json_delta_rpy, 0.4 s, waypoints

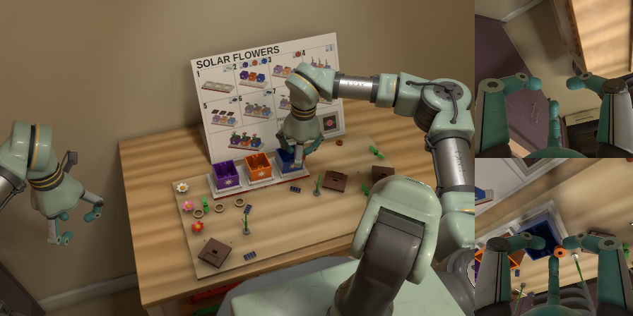R 546 -171 74, 0 0 -100, -83 -56 0, 31, tips 0 -23 133, 20 11 133, -20 11 133. L 448 387 147, 0 0 -100, 13 -99 0, 42, tips 0 29 132, 25 -14 132, -25 -14 132. Base. Camera -115 177 847, 66 -18 -73, -29 -96 -3

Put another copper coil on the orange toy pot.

{"right": {"position": {"x": 4.3, "y": -8.7, "z": 13.4}, "rotation": {"roll": 0.1, "pitch": -0.1, "yaw": 0.5}, "grip": 0.22, "thumb": {"thumb_x": 0.0, "thumb_y": 0.5, "thumb_z": -0.2}, "index": {"index_x": 0.0, "index_y": -0.1, "index_z": -0.4}, "middle": {"middle_x": -0.3, "middle_y": 0.3, "middle_z": 0.2}}, "left": {"position": {"x": 0.1, "y": 0.2, "z": -0.1}, "thumb": {"thumb_x": 0.0, "thumb_y": 0.3, "thumb_z": -0.8}, "index": {"index_x": 0.2, "index_y": -0.2, "index_z": 0.1}, "middle": {"middle_x": -0.2, "middle_y": -0.2, "middle_z": 0.1}}, "base": {"forward": 0.2, "left": 0.6, "turn_left": 0.0}}
